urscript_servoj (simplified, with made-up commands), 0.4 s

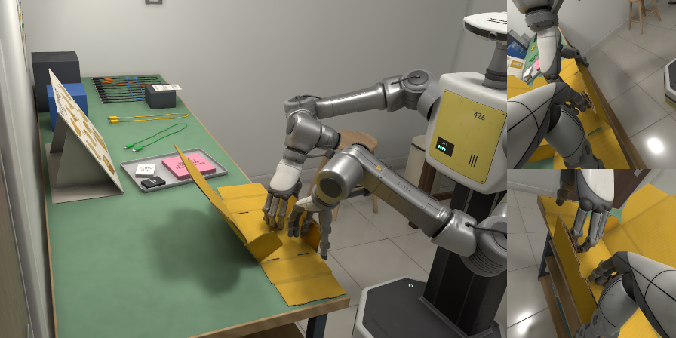R joints 61 42 -56 110 57 -80 43, 644 -79 827, -15 -9 -99, 84 51 -17, 82, tips 11 1 134, 25 99 136, 7 100 135, -11 101 131. L joints 62 34 -40 91 84 -89 -33, 665 80 845, 1 14 -99, 3 99 14, 104, tips 9 10 133, 25 -111 135, 6 -113 135, -12 -113 132. Torso joints 590. Base. Camera 1268 854 1510, -43 -79 -44, -89 45 7
right: servoj([1.0647, 0.7362, -0.9823, 1.9173, 0.9943, -1.3933, 0.7444])
right: rq_move(54)
right: set_thumb([0.011, 0.001, 0.134])
right: set_index([0.025, 0.099, 0.136])
right: set_middle([0.007, 0.100, 0.135])
right: set_ring([-0.011, 0.101, 0.131])
left: servoj([1.0734, 0.5906, -0.6973, 1.5829, 1.4708, -1.5453, -0.5756])
left: rq_move(0)
left: set_thumb([0.009, 0.010, 0.133])
left: set_index([0.025, -0.111, 0.135])
left: set_middle([0.006, -0.113, 0.135])
left: set_ring([-0.012, -0.113, 0.132])
set_torso([0.590])
set_base([0.000, 0.000, 0.0000])

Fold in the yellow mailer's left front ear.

right: servoj([1.0697, 0.7248, -0.9965, 1.8901, 1.0109, -1.4074, 0.7354])
right: rq_move(36)
right: set_thumb([0.010, 0.001, 0.134])
right: set_index([0.025, 0.107, 0.135])
right: set_middle([0.006, 0.106, 0.136])
left: servoj([1.0680, 0.5926, -0.6956, 1.5909, 1.4735, -1.5451, -0.5694])
left: set_index([0.025, -0.114, 0.134])
left: set_ring([-0.012, -0.114, 0.132])
set_base([0.000, 0.000, 0.0002])
